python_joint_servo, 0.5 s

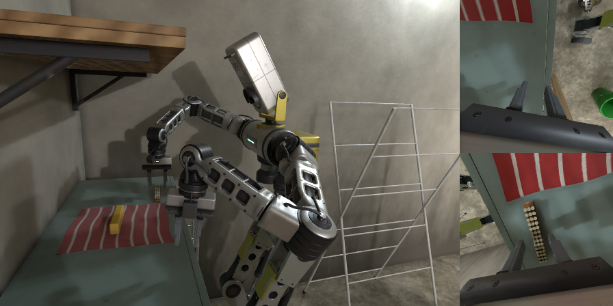R joints 114 34 -123 101 -73 69 -30, 446 -158 45, 0 0 -100, 100 -3 0, 47. L joints 39 65 -23 121 77 -111 119, 377 332 80, 11 2 -99, -98 19 -10, 34. Torso joints 404. Base. Camera 435 929 442, -25 -94 -23, -97 25 4
right.servo_j([1.997, 0.599, -2.150, 1.769, -1.269, 1.200, -0.530])
right.gripper.move(0.047)
left.servo_j([0.677, 1.135, -0.397, 2.109, 1.341, -1.946, 2.084])
left.gripper.move(0.034)
torso.move(0.404)
base.move(0.000, 0.000, 0.000)

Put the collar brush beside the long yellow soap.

right.servo_j([1.934, 0.588, -2.172, 1.758, -1.323, 1.144, -0.516])
